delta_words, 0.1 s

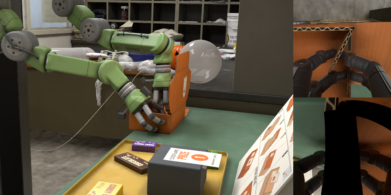R 61 346 1132, 71 65 -26, 31 4 95, 19, tips 18 -11 129, 18 24 129, -18 12 128, -18 -11 128. L 79 350 1331, 8 99 -14, 37 10 92, 0, tips 18 -2 142, 18 -17 146, -18 5 135, -18 20 132. Base. Camera 369, 1 22 98, 100 -3 0

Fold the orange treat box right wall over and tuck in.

R left 2 down 20 tipaway 1 cw 2 tipright 3 close 1t500500500i500500500m500499500r500503499 L right 2 near 2 tipaway 0t501488492i500508498m500509493r500494498 B500500500
